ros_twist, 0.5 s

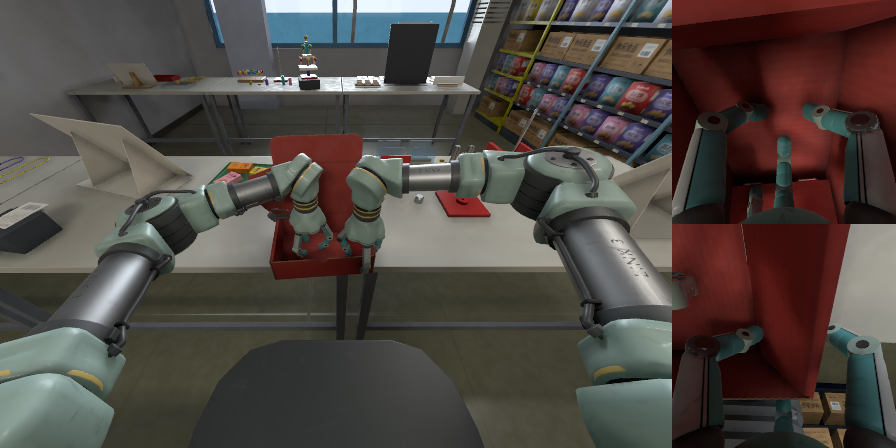R 487 -68 37, 0 0 -100, -43 -90 0, 57, tips 0 -35 145, 33 20 145, -32 17 145. L 546 74 15, 2 0 -100, 87 49 2, 43, tips 0 32 145, 25 -14 144, -25 -14 144. Base. Head 0 42. Camera 105 -1 507, 74 0 -68, 0 -100 0

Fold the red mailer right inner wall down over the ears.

right_twist: {linear: {x: -0.013, y: -0.013, z: -0.019}, angular: {x: 0.00, y: 0.00, z: 0.00}}
right_gripper: {position: 0.038}
right_thumb: {thumb_x: 0.000, thumb_y: 0.006, thumb_z: 0.000}
right_index: {index_x: -0.003, index_y: -0.003, index_z: 0.000}
right_middle: {middle_x: 0.004, middle_y: -0.001, middle_z: 0.000}
left_twist: {linear: {x: 0.000, y: 0.000, z: 0.000}, angular: {x: 0.00, y: 0.00, z: 0.00}}
left_gripper: {position: 0.053}
left_thumb: {thumb_x: 0.000, thumb_y: 0.000, thumb_z: 0.000}
left_index: {index_x: 0.000, index_y: 0.000, index_z: 0.000}
left_middle: {middle_x: 0.000, middle_y: 0.000, middle_z: 0.000}
cmd_vel: {linear: {x: 0.000, y: 0.000}, angular: {z: 0.000}}
head: {pan: 0.00, tilt: 0.00}
